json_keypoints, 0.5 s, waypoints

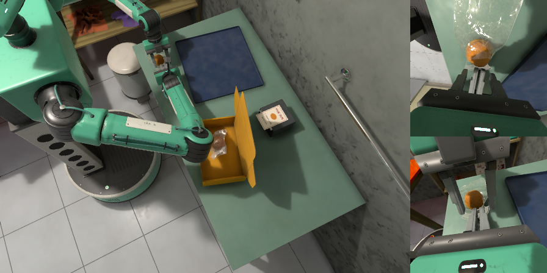R 454 64 21, 6 87 -49, 100 -6 0, 6. L 454 74 42, -3 -37 -93, 100 -6 0, 53. Base. Camera 305 -747 1187, 15 33 -93, 91 -41 0
{"right": {"points": [447.7, -40.4, 80.6, 441.5, 64.7, 21.5, 467.5, 63.0, 21.5]}, "left": {"points": [456.6, 118.2, 153.0, 489.9, 71.4, 41.5, 417.3, 75.7, 41.8]}, "base": [0.0, 0.0, 0.000]}

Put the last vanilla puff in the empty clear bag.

{"right": {"points": [443.8, -41.2, 81.5, 440.8, 64.3, 23.6, 460.8, 63.0, 23.7]}, "left": {"points": [452.7, 117.5, 153.2, 480.9, 72.5, 41.3, 419.4, 76.1, 41.3]}, "base": [0.0, -0.2, 0.000]}
